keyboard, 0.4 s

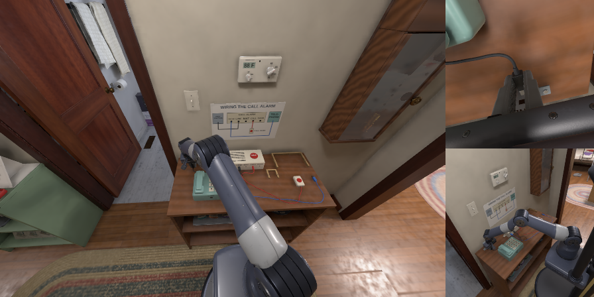R -189 742 611, -1 98 21, -100 0 -5, 14. Base. Head -3 44. Camera 787, 0 69 72, 100 0 0

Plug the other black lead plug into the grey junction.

> d3 w6 x14
